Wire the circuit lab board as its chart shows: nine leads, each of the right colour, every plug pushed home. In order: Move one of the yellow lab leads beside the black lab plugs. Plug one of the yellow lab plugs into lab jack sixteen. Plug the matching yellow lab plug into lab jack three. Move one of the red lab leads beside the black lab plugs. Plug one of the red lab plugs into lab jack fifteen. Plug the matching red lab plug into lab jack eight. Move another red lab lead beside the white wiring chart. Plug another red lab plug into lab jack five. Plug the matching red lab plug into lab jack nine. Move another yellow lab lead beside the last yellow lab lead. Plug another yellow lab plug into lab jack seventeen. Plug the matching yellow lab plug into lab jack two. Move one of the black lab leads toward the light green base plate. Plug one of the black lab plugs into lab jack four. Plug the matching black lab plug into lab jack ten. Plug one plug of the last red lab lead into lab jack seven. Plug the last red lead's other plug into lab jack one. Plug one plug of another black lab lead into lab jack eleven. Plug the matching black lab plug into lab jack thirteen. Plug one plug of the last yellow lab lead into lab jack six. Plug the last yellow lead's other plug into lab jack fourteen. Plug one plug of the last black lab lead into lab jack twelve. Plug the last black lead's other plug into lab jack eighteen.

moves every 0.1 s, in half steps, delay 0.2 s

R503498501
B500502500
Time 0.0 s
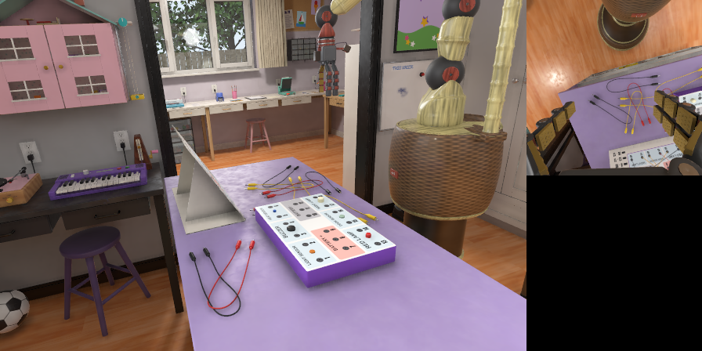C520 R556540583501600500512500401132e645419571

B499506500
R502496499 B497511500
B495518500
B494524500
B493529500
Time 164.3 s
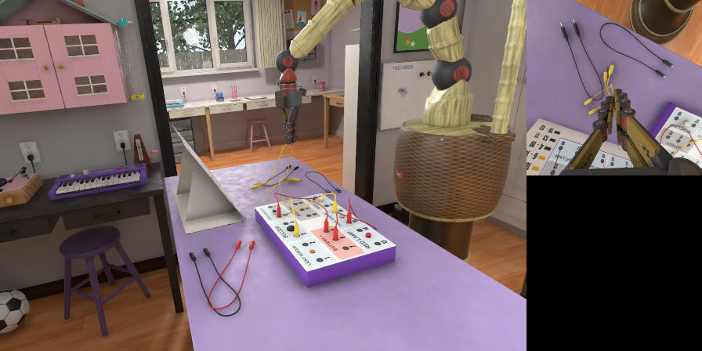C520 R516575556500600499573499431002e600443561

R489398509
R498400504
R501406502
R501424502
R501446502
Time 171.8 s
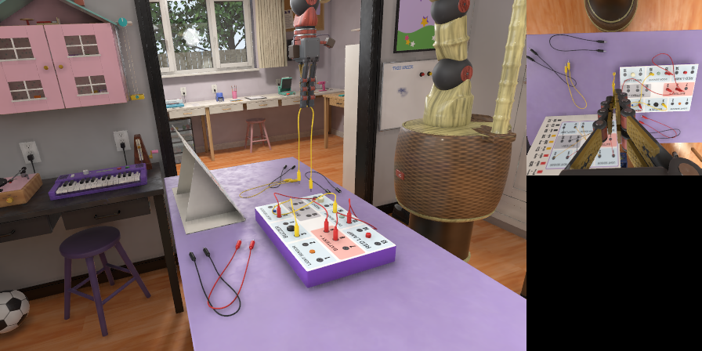C520 R527537508500600500535500406002e619430545

R485554529
R478550538
R475548544
R475546549
R474542559
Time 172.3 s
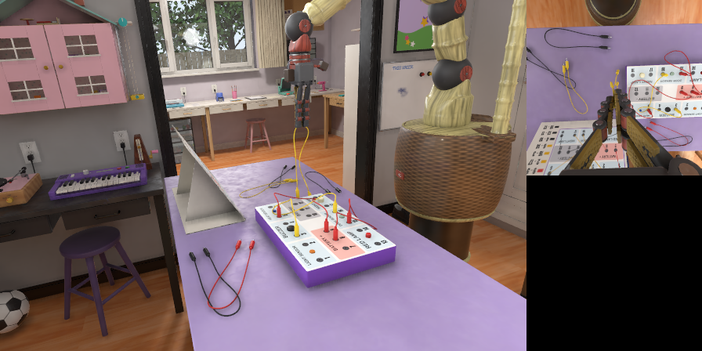C520 R523553514500600500535500406002e612435545

R473536570
R472534585
R473532594
R472540596
R473550594
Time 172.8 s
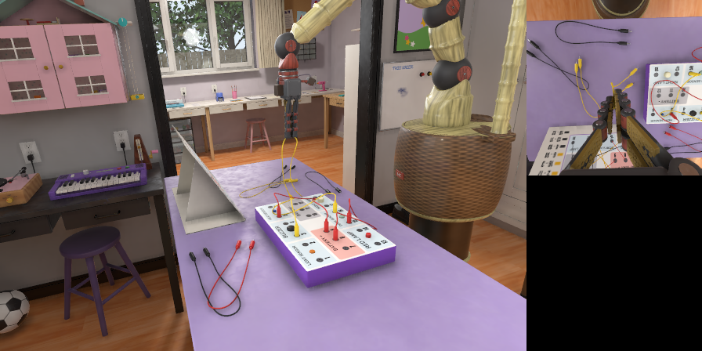C520 R515564532500600499535499406002e604440550

R471560590
R470570589
R473582582
R477590573
R483598563
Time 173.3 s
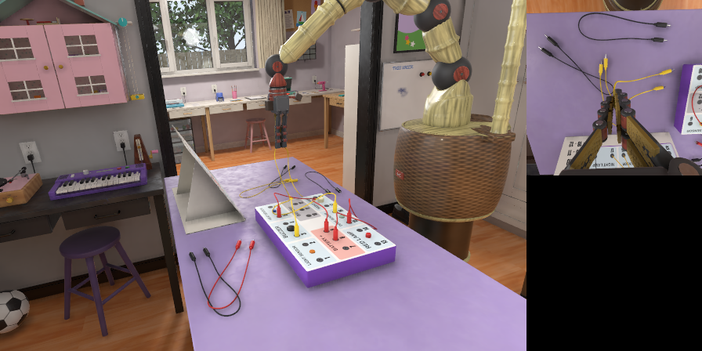C520 R506581556501600499535499406002e593449560

R484600553
R486598545
R489592536
R493572525
R496550514
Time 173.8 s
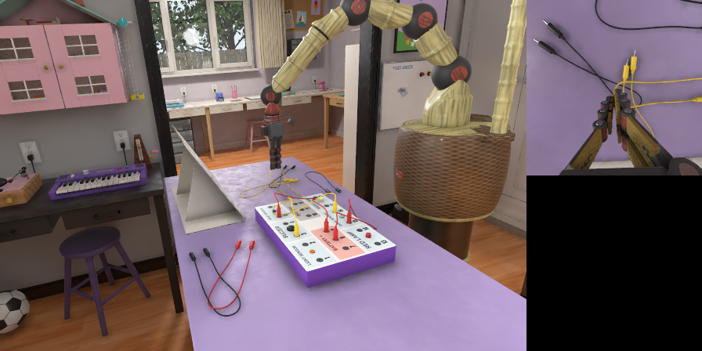C520 R501608571501600499535499406002e579466568

R499522507
hold
hold
hold
hold
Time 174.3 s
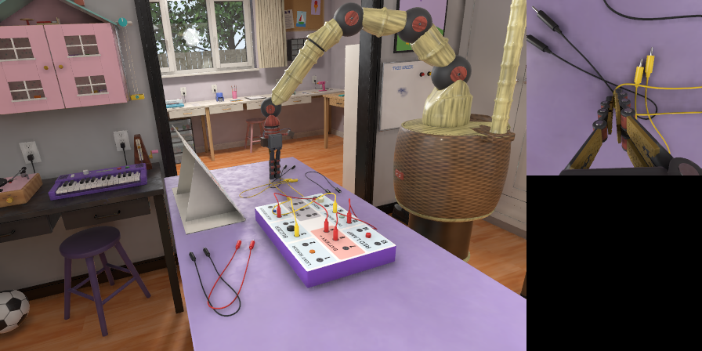C520 R500617574500600499535500406002e575474570

hold
R501496497
R500496496
hold
hold
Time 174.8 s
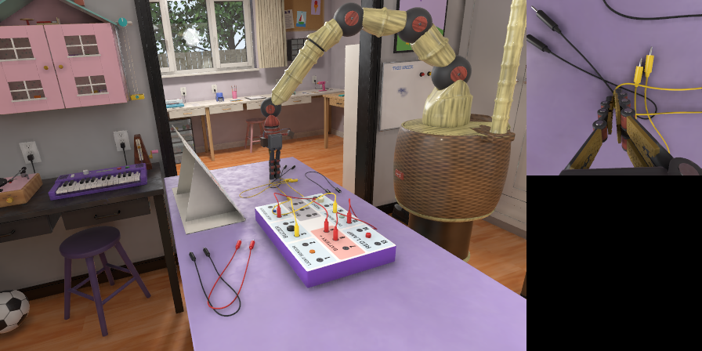C520 R499617574500600500535500406002e575474570

hold
R503498501500500500518
R502496499
R503496498
R504496495
R505496493
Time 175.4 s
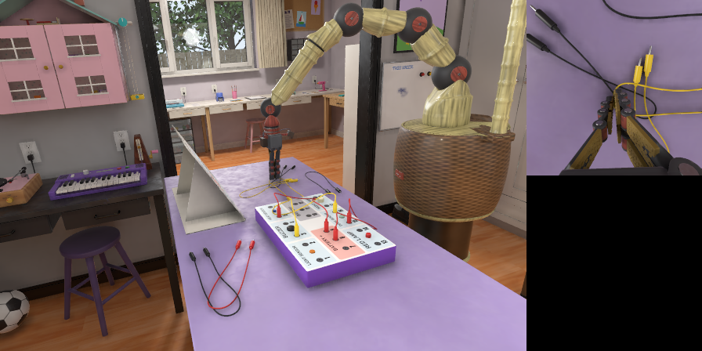C520 R499617573500600500535500406002e575474569

R506490490
R505468488
R506442487500502500506
R510420481500506500500
R514418471500516500500
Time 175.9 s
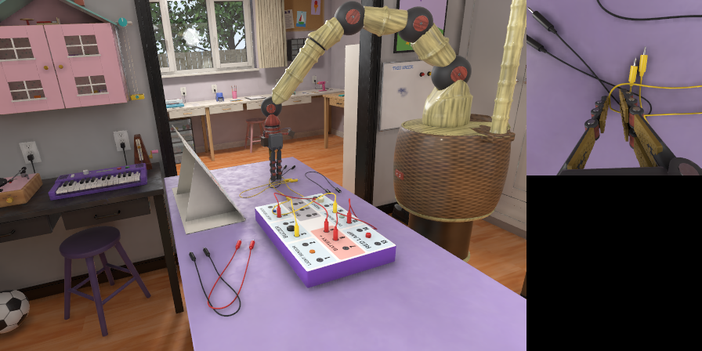C520 R500615571500600500535500406020e576472568

R518440455499540498500
R525472442499562498500
R527492434499574498500
R527492434499578498500
R530492435497578499500
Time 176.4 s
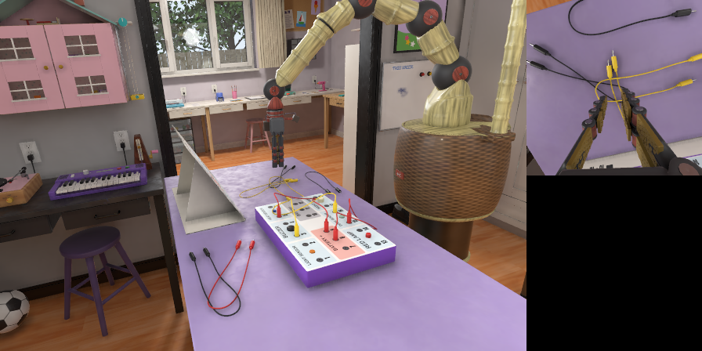C520 R504599561500600500508500400026e583461563

R528492436498578501500
R531494437497578499500
R528494436497576499500
R525494440497574499500
R524494445499568498500
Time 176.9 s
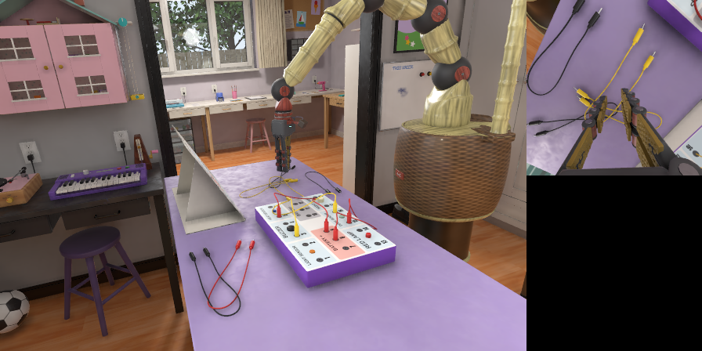C520 R511598544500600500440500420026e588457554

R518494460500552500500
R513494474498534501500
R509494488497518499500
hold
hold
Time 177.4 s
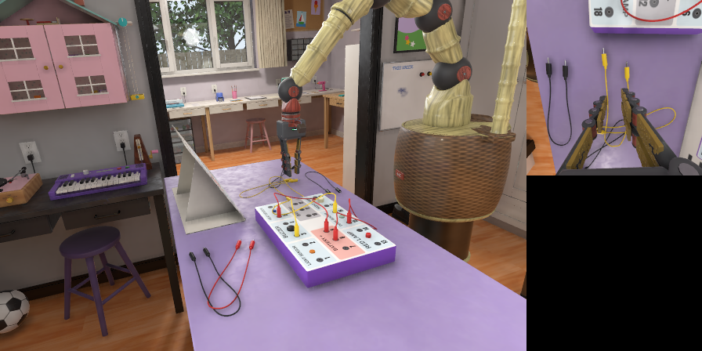C520 R516598531500600501408500460026e591455547

hold
hold
hold
R502496503
hold
hold
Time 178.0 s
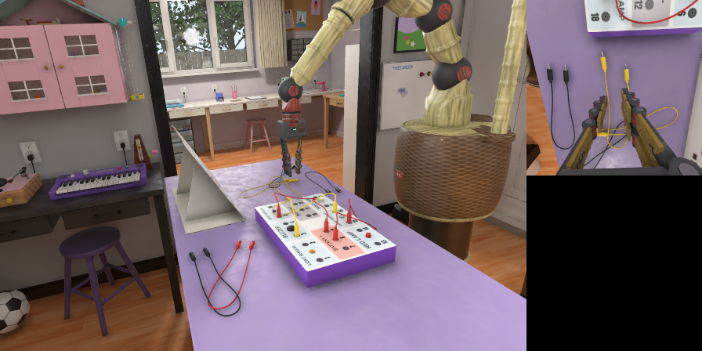C520 R517598530500600500406500465026e591455547

hold
R516516488500496500500
R530536472500492500500
R542552460500488500500
R542556456499486503500
R534556467499490503500
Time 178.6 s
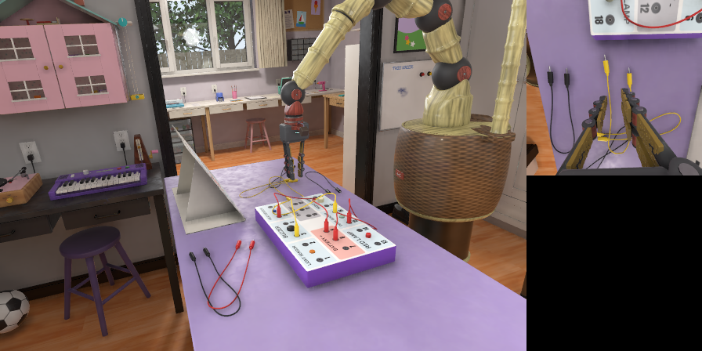C520 R520602527501600500407501462026e590457545

R525552479500494500500
R511542491
R504532500
R501516502
hold
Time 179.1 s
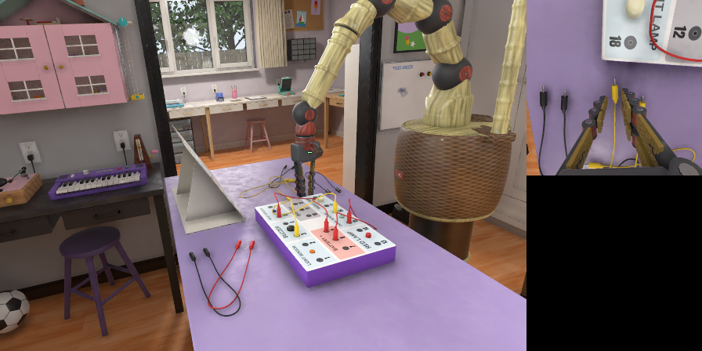C520 R527617519500600500411501455026e588464539

hold
R503498501498500501484
R503500501
hold
R503500501500500500500
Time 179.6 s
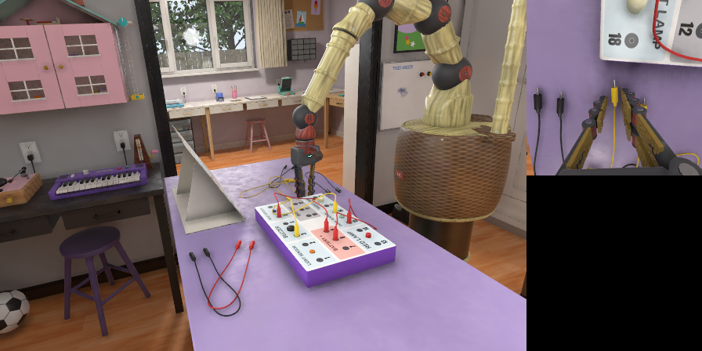C520 R527619519500600500411500455026e587465539

hold
R501500502
hold
hold
hold
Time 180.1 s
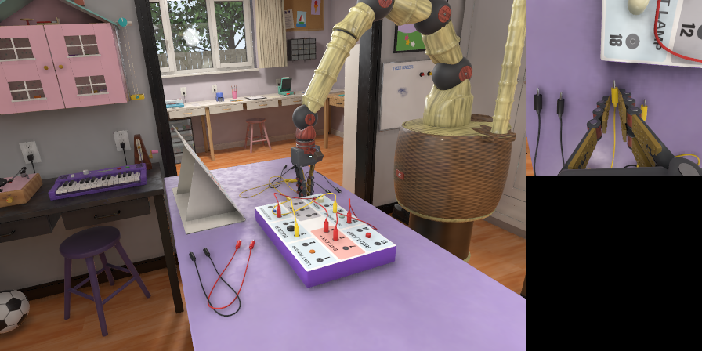C520 R527619519500600500411500455012e587466539

hold
hold
hold
R501470502
R501440502501500502500
R492420498511502507500
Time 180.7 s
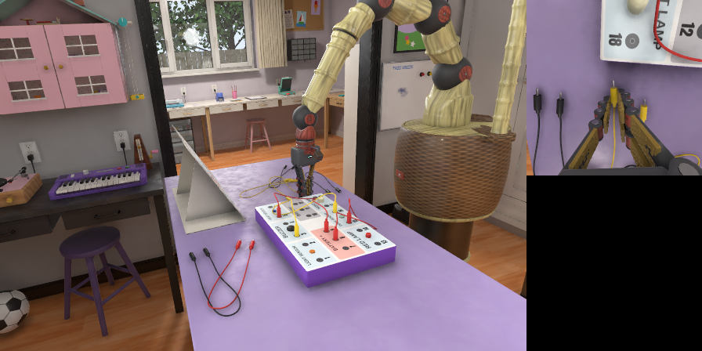C520 R527619519500600500411500455011e587466539

R489424493522504510500
R478448485532506516500
R471476482539508519500
R470492483544510521500
R469496481544510521500
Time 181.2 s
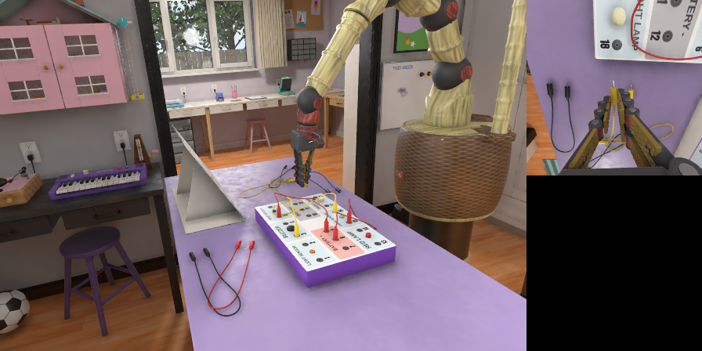C520 R523603517491598517409499458011e595457535

R477504472540508518500
R488516463534506515500
R499526462522504510500
R507526468510502506500
R507514484
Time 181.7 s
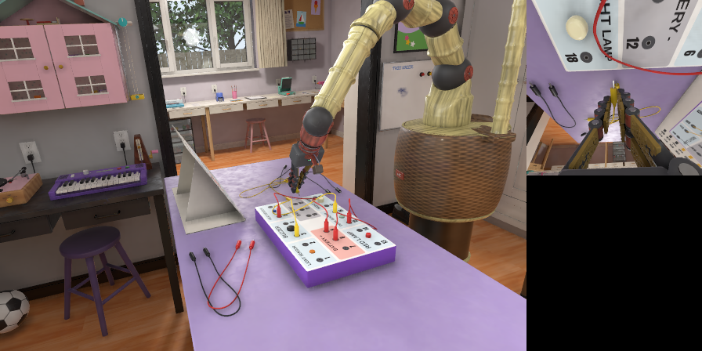C520 R517604511480585549407499464011e593470517

hold
hold
hold
R502500499
R501498495
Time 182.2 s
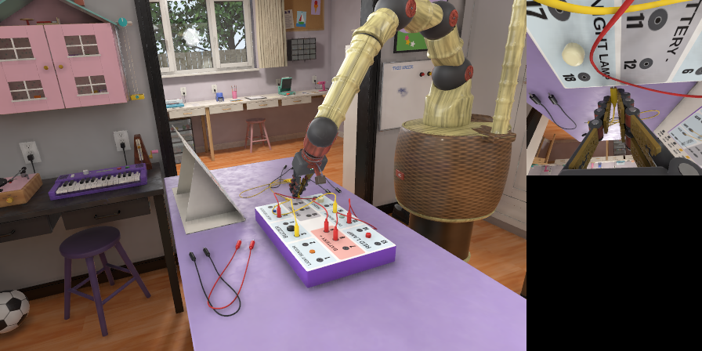C520 R518608506479582553406498465011e593475512

R505488493497500499500
R507476492492500498500
R507472492489500497500
R506474490486500496500
R506478487485500495500
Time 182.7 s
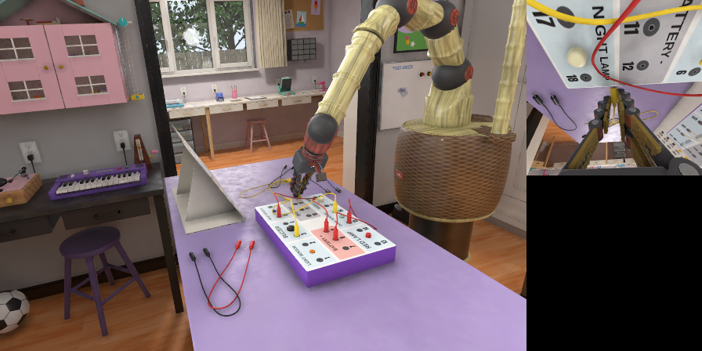C520 R519606504479584550406498465012e594474512

R507480484483500494500
R508484486484500493500
R505486488485500495488
R503490498
R500488504
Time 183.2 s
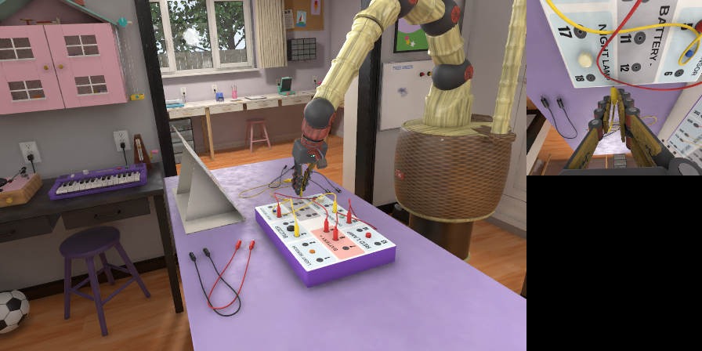C520 R520602500484591538406498465012e595467516

R501470506
R502444503
R503424501
R508418498500502500500
R523426480501510497500
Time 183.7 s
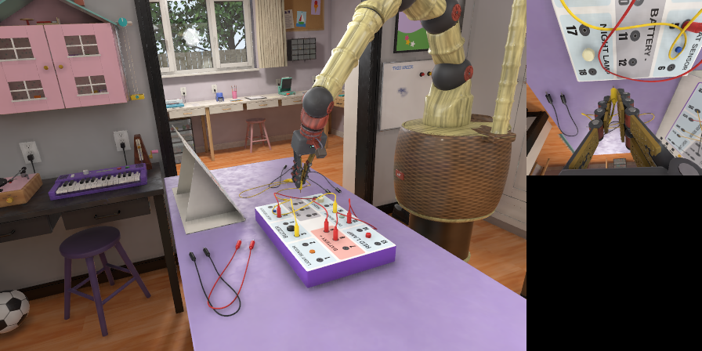C520 R520596500484592536406498465011e597462519

R541440458501518497500
R558462437502524499500
R569486426500528500500
R564516434500526500500
R548540452499520498500
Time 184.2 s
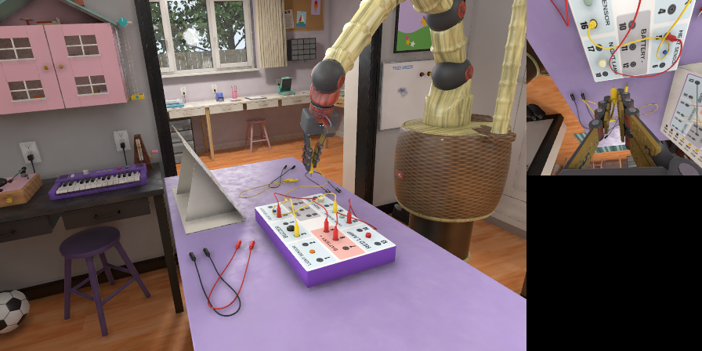C520 R530579489489592538402498478011e605454517

R527560475499512498500
R510568494
R504560502
R502544503
R501520502
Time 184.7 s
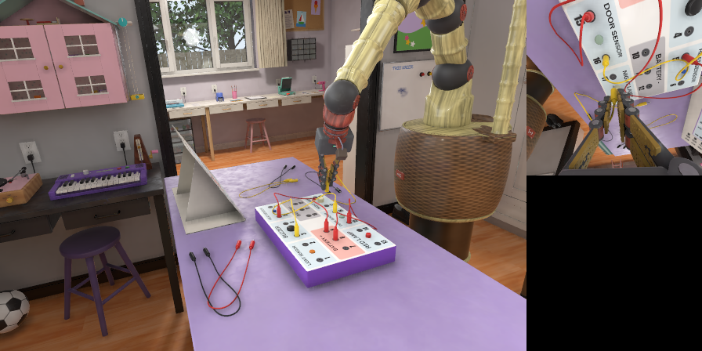C520 R538591480495592539400498490011e604462509

hold
hold
R502500503497500499500
R503506505495500499500
R503508505496500500500
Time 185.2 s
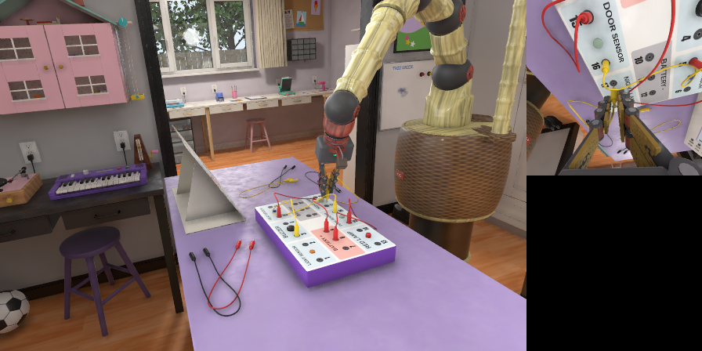C520 R538597480494592538400498490011e603465507

R502506503
R504506502
R504506502
hold
R503502505
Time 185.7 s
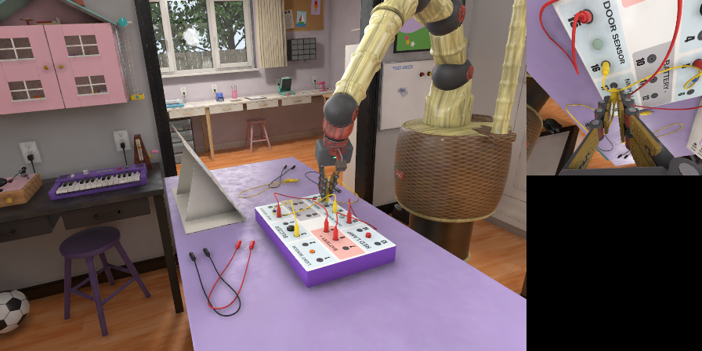C520 R538600481495593536400498490011e602466508

hold
hold
hold
hold
hold
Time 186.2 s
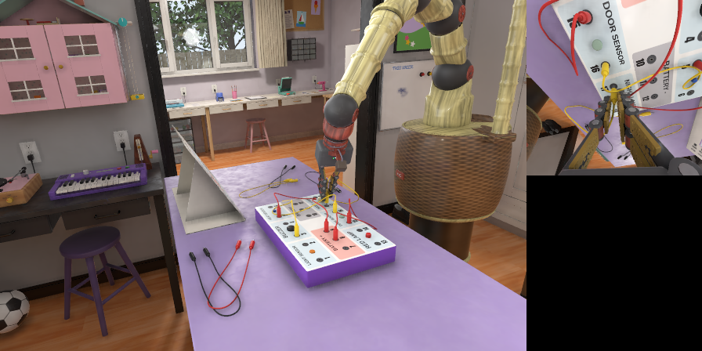C520 R538600481494593536400498490011e602466508

hold
R504506502
R504514502
R504518502
R505518504
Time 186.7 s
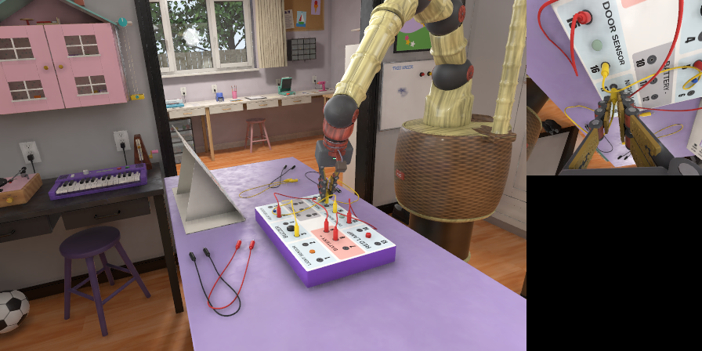C520 R538601481494593536400498490011e602466508

R505520504497500499500
R504520507495500499500
R505514509495500499500
R503512510495500499500
R503506505502500499500
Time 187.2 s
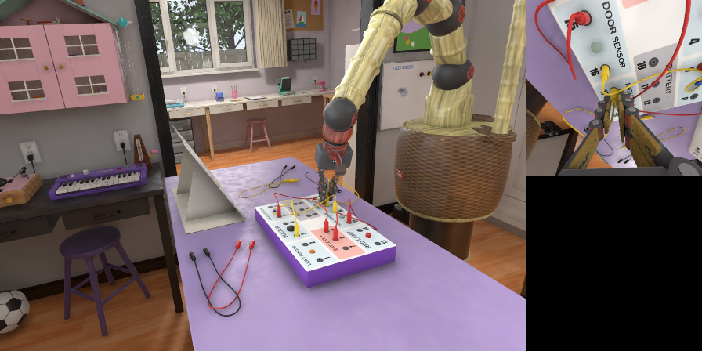C520 R538603481495594534400498491011e601468507

R504500502507500501500
Re494510481
R504500502503500501500
hold
hold
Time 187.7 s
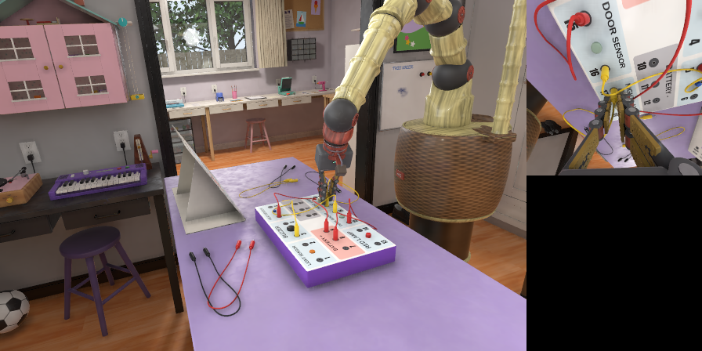C520 R538603480495593536400498490011e601468507

R503500505500500500510
hold
hold
hold
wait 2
R502492499
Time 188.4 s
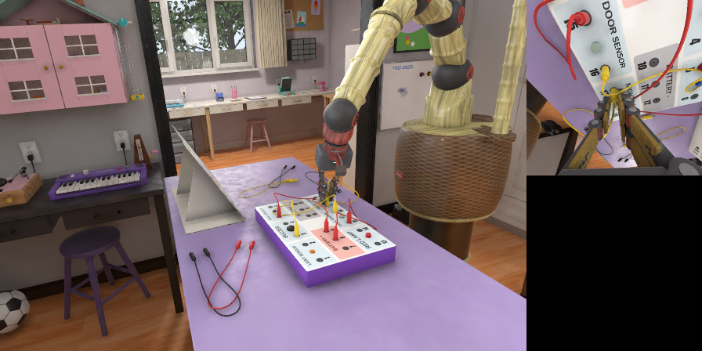C520 R538603480495593536400498491012e601468507

R503476494
R503458489500500500505
R504444486496500500500
R504438486490500499500
R503434494482500496500
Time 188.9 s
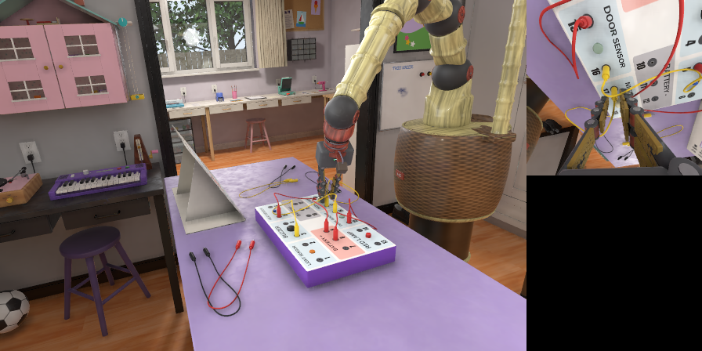C520 R539599479495593536400498490021e602466507

R502436499476500495500
R501448502477500497500
R501464502483500498500
R502480499
R502492499497500499500
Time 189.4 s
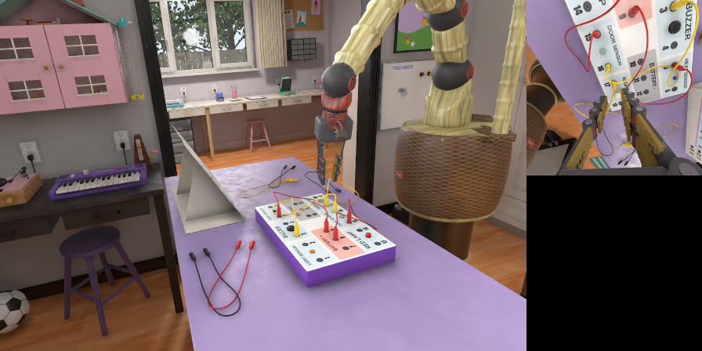C520 R539584477496598521400498490026e607453516

hold
hold
hold
hold
R502496503
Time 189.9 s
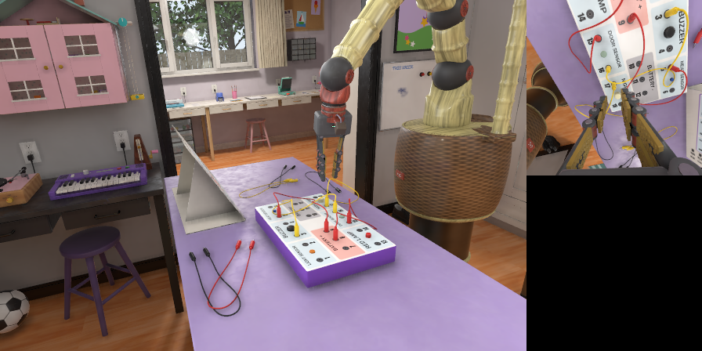C520 R539582476497598517400499490026e608452518

hold
R502496503
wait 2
R490500527497518499500
R475502553493538499500
R460506580490556499500
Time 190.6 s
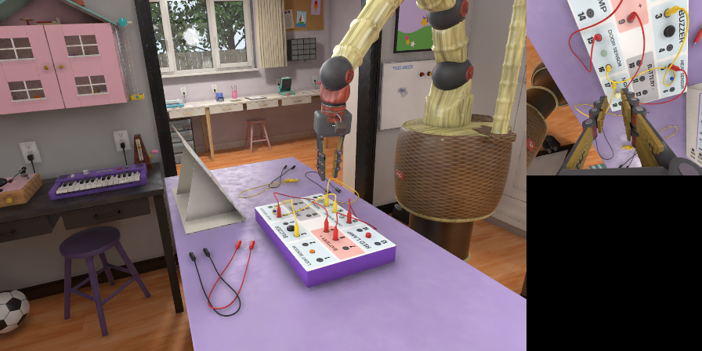C520 R539582477497599517400499492026e608451518

R453506596489566501500
R450508602489572504500
R452506601489574504500
R453508600490574506500
R453516596492570507500
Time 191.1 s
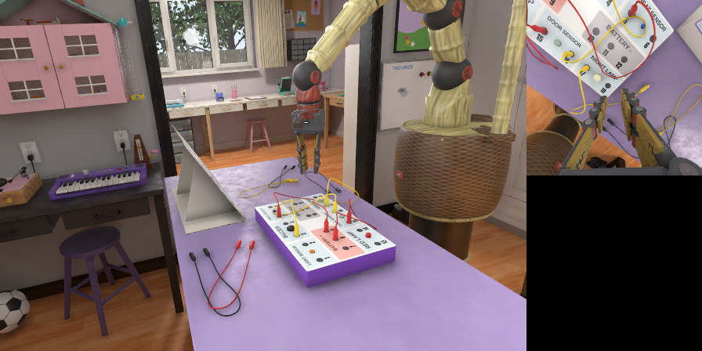C520 R527585500504600507412500547026e601452530

R463540576495556507500
R473562554497538506500
R488564528499520503500
R496546509
R503522501
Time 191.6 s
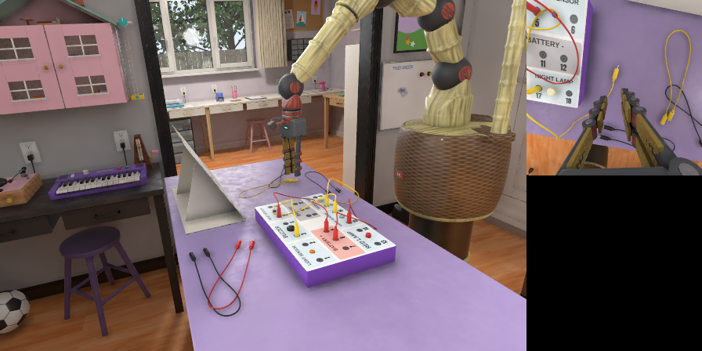C520 R517596519501600499447501585026e593456542

hold
R504496502
hold
hold
hold
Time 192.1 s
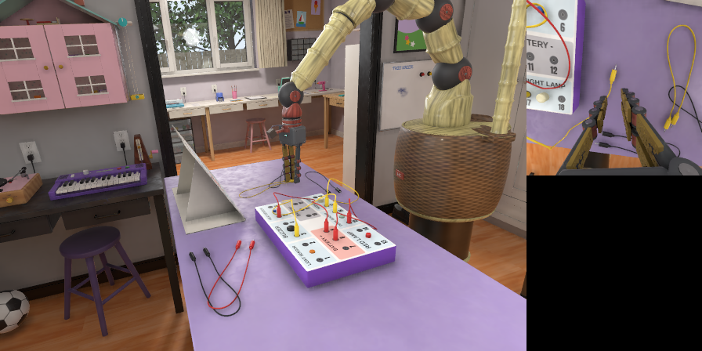C520 R516600520501600500447501585026e590459542

R502498499
R502498499
hold
R501496502
hold
